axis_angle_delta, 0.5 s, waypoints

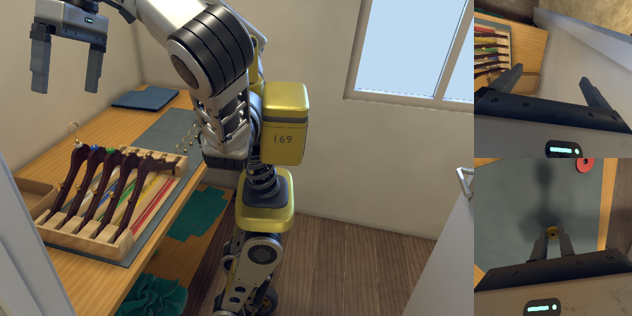R 268 -636 425, 0 0 -100, -98 19 0, 22. L 302 305 957, 19 35 -92, 12 92 37, 110. Base. Camera -26 798 1166, 8 -83 -56, -99 -10 0

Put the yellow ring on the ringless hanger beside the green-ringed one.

right position: 3.8 16.4 9.2; rotation: 0.01 0.02 1.00 23.5; gripper: 0.0
left position: 0.0 0.0 0.0
base: 0.0 0.0 0.0
